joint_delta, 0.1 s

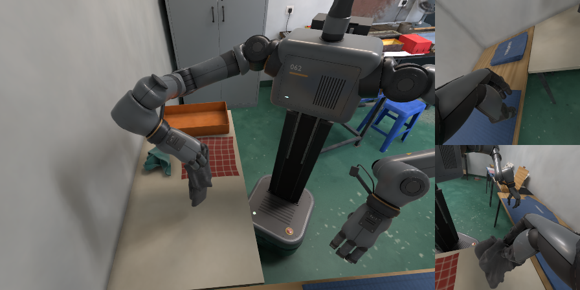R joints 48 57 -22 96 115 -103 -32, 505 -203 322, -35 0 -94, 3 100 -1, 4, tips 15 32 124, 24 52 125, 6 53 126, -13 49 122. L joints 19 92 -47 142 35 -48 63, 459 222 173, -1 0 -100, -97 25 1, 28, tips 16 -25 123, 26 -69 125, 6 -69 125, -15 -70 121. Torso joints 713. Base. Camera 808 71 780, -58 -40 -71, -52 85 -4

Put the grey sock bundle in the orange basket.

R500500500500500500500496t506539482i498479490m500486493r500498499 L500500500500500500500501t500500500i500500500m500500500r500500500 B500500500
